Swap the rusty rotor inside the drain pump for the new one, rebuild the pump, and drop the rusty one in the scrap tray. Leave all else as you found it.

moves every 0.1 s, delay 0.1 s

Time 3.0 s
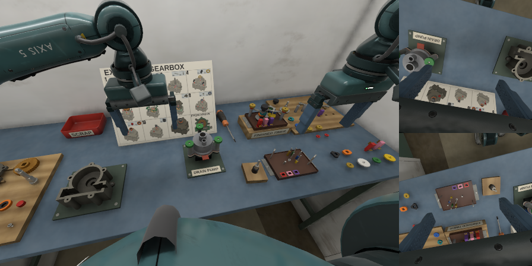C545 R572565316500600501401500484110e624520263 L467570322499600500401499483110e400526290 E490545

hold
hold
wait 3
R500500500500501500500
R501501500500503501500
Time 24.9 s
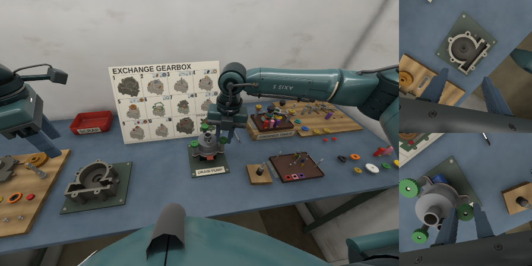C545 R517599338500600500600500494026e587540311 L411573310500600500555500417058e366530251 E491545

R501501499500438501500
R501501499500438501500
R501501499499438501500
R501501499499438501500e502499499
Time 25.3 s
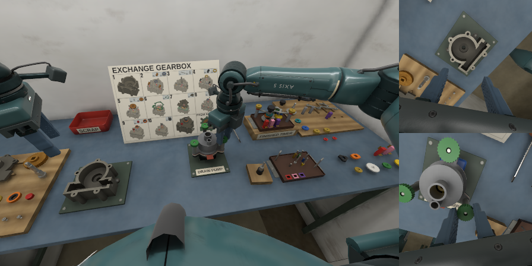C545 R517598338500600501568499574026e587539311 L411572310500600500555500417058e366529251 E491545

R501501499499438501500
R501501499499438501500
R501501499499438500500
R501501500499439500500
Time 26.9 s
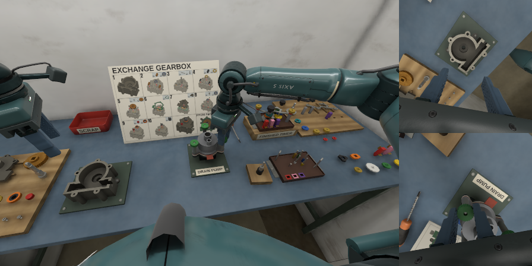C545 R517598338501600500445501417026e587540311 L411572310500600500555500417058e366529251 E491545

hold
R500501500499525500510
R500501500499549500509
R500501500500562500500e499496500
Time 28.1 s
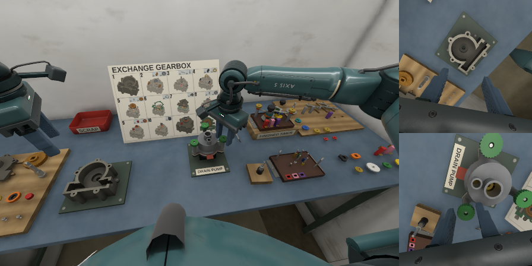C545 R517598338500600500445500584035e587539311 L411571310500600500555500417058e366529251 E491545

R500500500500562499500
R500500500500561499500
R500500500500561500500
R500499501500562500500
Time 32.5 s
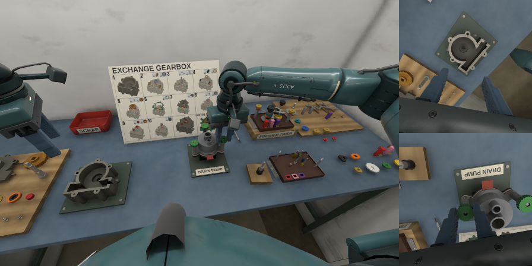C545 R517597338500600500406500467026e587539311 L411572310500600500555500417058e366530251 E491545

R500501500500442501500
R500501500499463501500
R500501500500485500500
hold
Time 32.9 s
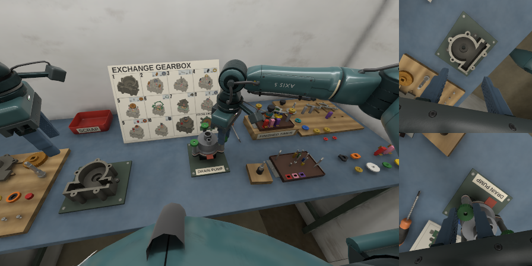C545 R517597338500600500446500416026e587539311 L411571310500600500555500417058e366530251 E491545

hold
R500501500499525500510
R500501500499550500509
R500500500500562499500e500497500
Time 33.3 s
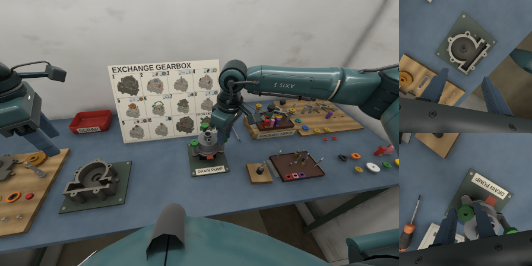C545 R517597338500600500429500429034e587539311 L411571310500600500555500417058e366530251 E491545

R500499500500562499500
R499499500500562499500
R500500500500562500500
R500500500500562500500
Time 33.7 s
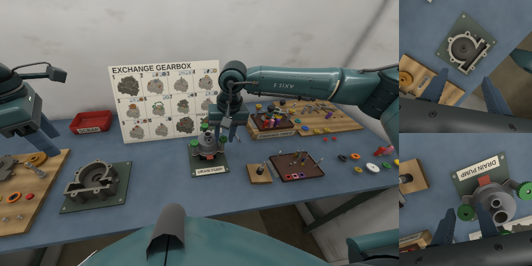C545 R517598338500600500401500510035e587539311 L411572310500600500555500417058e366530251 E491545

R500500500500562499500
R500500500500562499500e500498500
R500500501500562499500
R500500500500562499500
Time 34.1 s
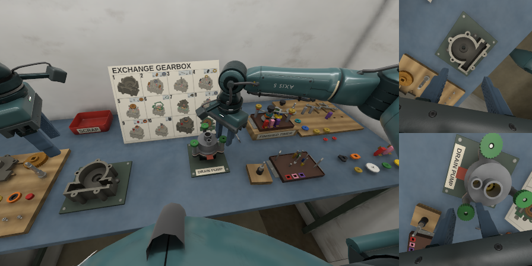C545 R517598338500600500445500584035e587540311 L411572310500600500555500417058e366530251 E491545

R500500500500561499500
R500500500500562500500e502497499
R500500500500562500500
R500500500500562499500
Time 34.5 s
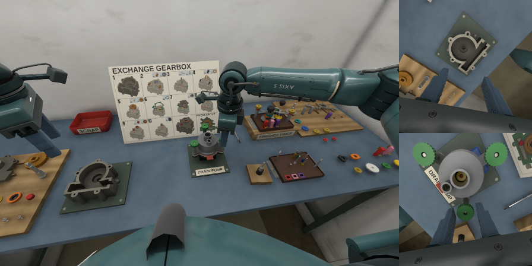C545 R517599338499600500530500595035e587540311 L411573310500600500555500417058e366530251 E491545

R500500500500561499500
R500499500500562499500
R500499500500562499500e500497500 Le500500499
R500500500500562499500
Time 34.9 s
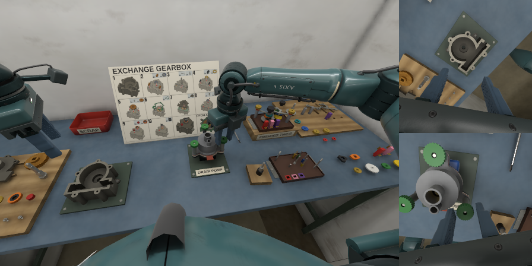C545 R517598338500600500593500538035e587540311 L411573310500600500555500417058e366530251 E491545

R500500500500562499500
R500500500500562499500
R500500500500562499500
R500500500500562500500
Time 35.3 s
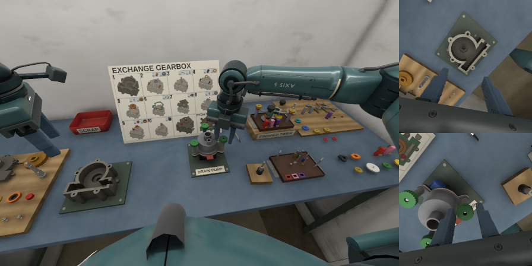C545 R517598338500600500588500453035e587538311 L411572310500600500555500417058e366529251 E491545

R500500500500562500500e499496500
R500500500500562499500
R500499500500558499500
R500500500500537500500
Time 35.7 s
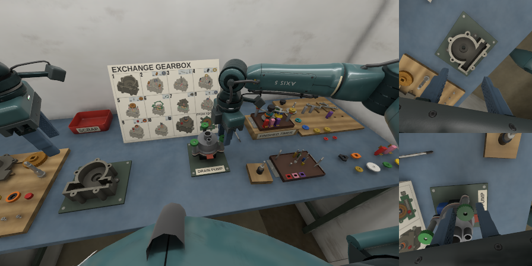C545 R517597338500600500519500402035e587536311 L411571310500600500555500417058e366529251 E491545

R500500500500515500500
hold
hold
R500500500500475500465
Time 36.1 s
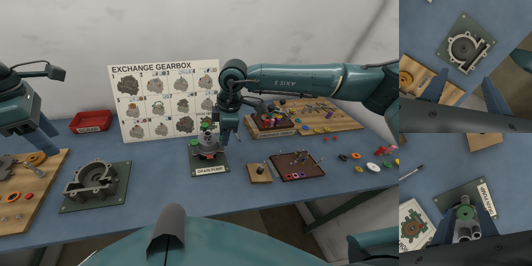C545 R517597338500600500496500400035e587537311 L411571310500600500555500417058e366529251 E491545

R500500500500450501500
R500500500500438501500
R500500500500437501500
R500499500500437500500e500497500
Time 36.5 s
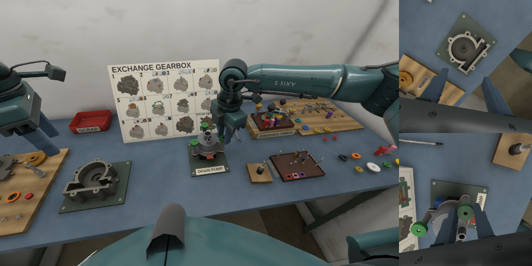C545 R517597338500600500559500420027e587537311 L411571310500600500555500417058e366529251 E491545

R500499499500437501500
R500499499500437501500
R500499499500437501500
R500499499500437501500
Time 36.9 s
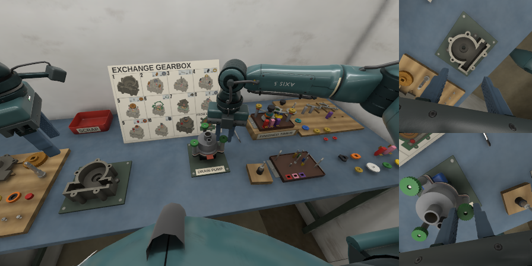C545 R517597338500600500600500496027e587538311 L411572310500600500555500417058e366529251 E491545

R500499499500437501500e502498499
R501499499499437501500
R501498499499437501500
R501498499499437501500
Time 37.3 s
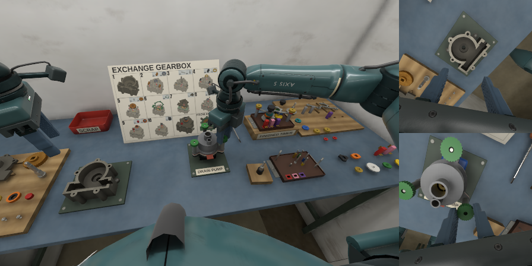C545 R517597338501600501565499576027e587537311 L411572310500600500555500417058e366529251 E491545

R501498499499437501500
R501498499499437501500
R501498500499437501500e502498499
R501498500499437501500
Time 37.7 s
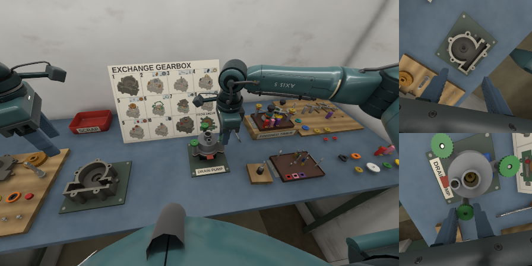C545 R517597338500600501481499598027e587539311 L411571310500600500555500417058e366529251 E491545

R501497500499438500500
R501497500499438500500
R501497500500441500500
R500500500500462500500
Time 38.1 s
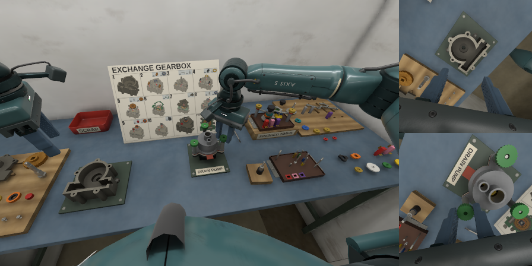C545 R517596338500600500412500548027e587539311 L411572310500600500555500417058e366529251 E491545

R500501500500485500500
R500500500
hold
hold
hold
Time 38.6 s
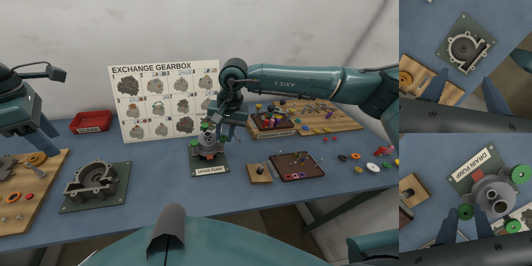C545 R517596338500600500403500526027e587539311 L411572310500600500555500417058e366529251 E491545

R500492500
R500485499500502500500e499490500
R499484495500512500500e501488499
R497489490500523500500
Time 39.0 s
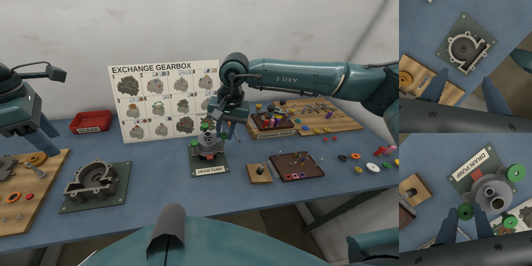C545 R517593338500600500404500529027e587537311 L411572310500600500555500417058e366529251 E491545

R495498482500533500500
R493506474500538500500
R492512470499540500500
R491515469499540500500
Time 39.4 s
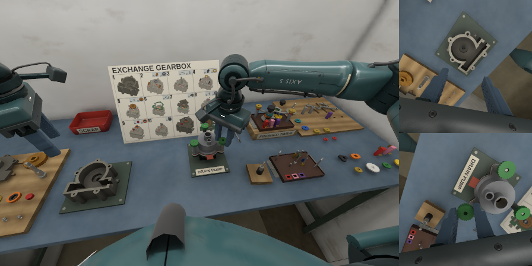C545 R515593329500600500428500570027e588536311 L411572310500600500555500417058e366529251 E491545

R491518470500540499500
R492520472500541499500
R493521476500541500500
R494523479500541500500
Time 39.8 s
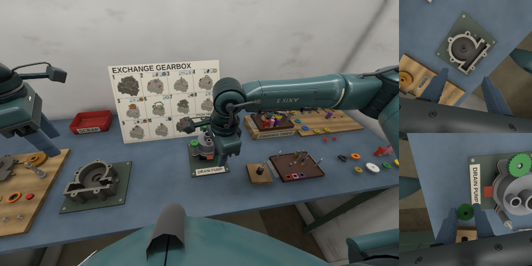C545 R511600318500600500478500598027e586539312 L411572310500600500555500417058e366529251 E491545

R495525482500540499500e494512503
R496527485499540499500e495514502
R497530488500541500500e495516501
R498531492501540500500
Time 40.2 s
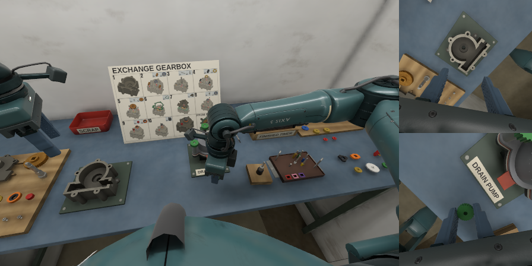C545 R509611311500600500534500594027e584545313 L411572310500600500555500417058e366530251 E491545

R499528495500533500500
R499523498500525500500
R500517499500514500500
R500512499
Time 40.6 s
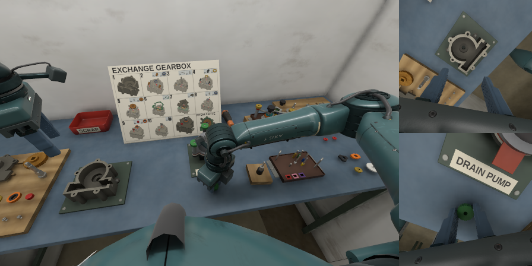C545 R508622309500600500571500571027e582552312 L411572310500600500555500417058e366529251 E491545

hold
hold
hold
R500502500500500500511
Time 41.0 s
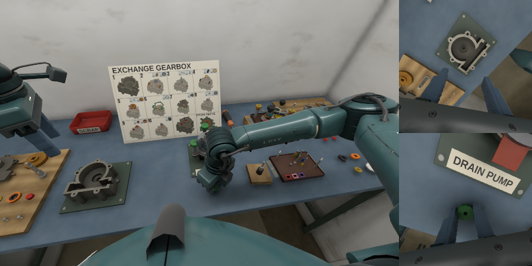C545 R508624309500600500572500569027e582554312 L411572310500600500555500417058e366529251 E491545

R500499500
R500492500
R500483501500501500500
R500474501500510500500
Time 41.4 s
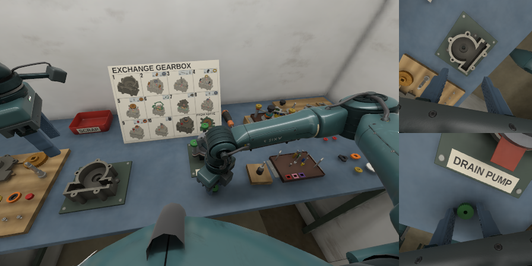C545 R508622309500600500572500569038e582553312 L411572310500600500555500417058e366529251 E491545

R500466502500521499500
R499461506499531499500
R498459510500536500500
R498461515500538500500e501480501
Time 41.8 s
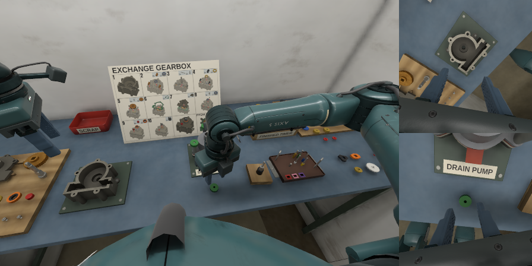C545 R508607310500600500591500542038e583548313 L411572310500600500555500417058e366529251 E491545

R498465519500538499500e498480502
R496470525500538499500e496484503
R495475529500538500500e493488503 Le500505501
R494481536500538500500e492489503
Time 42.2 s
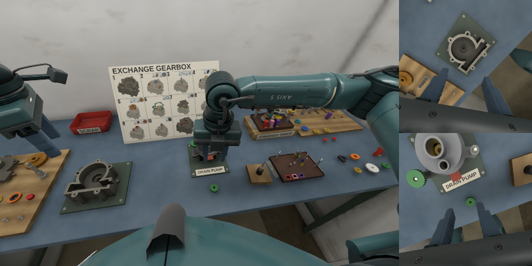C545 R507594319500600500599500488038e582541313 L411572310500600500555500417058e366530251 E491545

R494487542500537500500
R493491548500538499500
R492495551500538499500
R492499550500537500500
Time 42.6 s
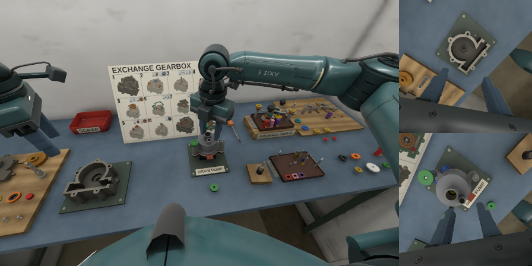C545 R504588337500600499579499438038e578537315 L411572310500600500555500417058e366530251 E491545

R493504547501537500500
R495515536501537500500
R497525523501534499500
R499527511501522500500
